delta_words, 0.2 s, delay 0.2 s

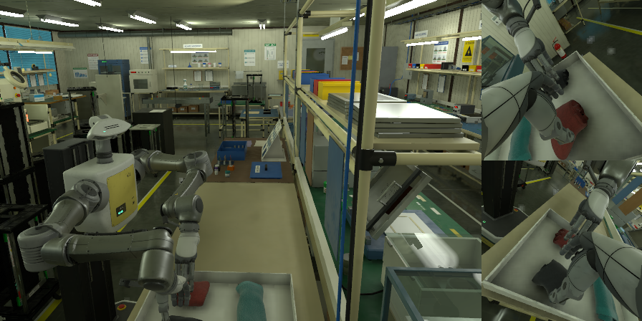R -200 676 852, 1 100 0, 15 0 99, 83, tips 11 1 134, 25 101 135, 7 100 135, -12 101 131. L -189 677 1014, 0 100 0, -2 0 100, 83, tips 11 -1 134, 25 -100 135, 7 -101 135, -12 -101 131. Base. Camera 1560, 0 27 96, 100 1 0

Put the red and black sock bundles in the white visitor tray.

R left 28 up 79 near 24 tipaway 0 close 1t500499500i500500500m500500500r500500500 L left 24 up 79 away 27 tipaway 0 close 1t500501500i500500500m500500500r500500500 B500500500
